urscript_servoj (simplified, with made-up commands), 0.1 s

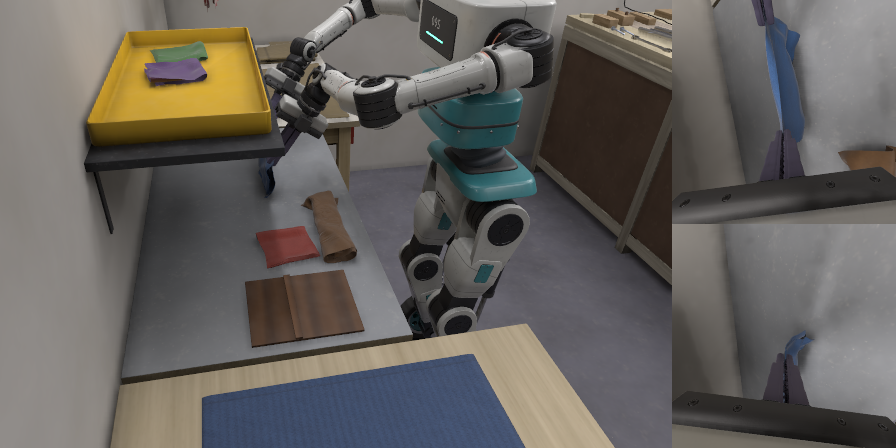R joints 65 73 -87 107 -105 32 -59, 530 -285 110, 53 37 -76, -82 2 -56, 3. L joints 77 2 -97 87 42 -77 1, 532 -82 111, 56 -7 -83, -83 1 -56, 2. Torso joints 403. Base. Camera 657 1172 756, -19 -80 -56, -97 22 1
right: servoj([1.1381, 1.2708, -1.5144, 1.8651, -1.8287, 0.5659, -1.0257])
right: rq_move(249)
left: servoj([1.3384, 0.0327, -1.6993, 1.5163, 0.7398, -1.3467, 0.0254])
left: rq_move(250)
set_torso([0.403])
set_base([0.000, 0.000, 0.0000])

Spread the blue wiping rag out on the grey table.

right: servoj([1.1101, 1.2984, -1.5247, 1.9064, -1.8686, 0.5551, -0.9903])
right: rq_move(243)
left: servoj([1.3151, 0.0425, -1.7143, 1.5665, 0.7170, -1.3628, 0.0603])
left: rq_move(255)
set_base([0.000, 0.000, -0.0003])
